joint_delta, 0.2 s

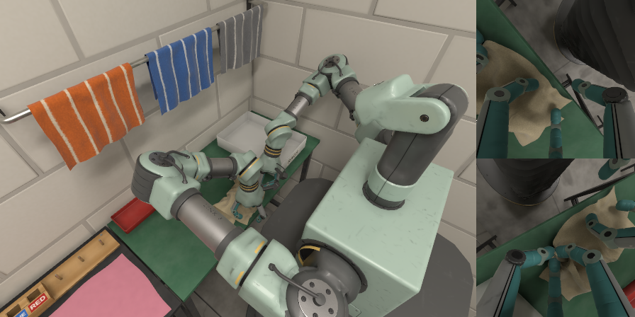R joints 101 47 -127 129 -114 51 -147, 371 -149 847, 1 34 -94, 82 54 20, 1, tips 0 -10 143, 8 2 143, -8 3 143. L joints 100 3 -118 115 -110 71 -97, 337 -33 846, -5 0 -100, -99 12 5, 58, tips 0 37 147, 32 -19 147, -32 -18 147. Torso joints 347. Base. Camera 49 362 1625, 45 -53 -72, -78 -62 -3

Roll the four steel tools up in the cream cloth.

R500501500499502499496525t500523484i470485474m529485474 L499499500499499499501500t500500500i500500500m500500500 B500500500
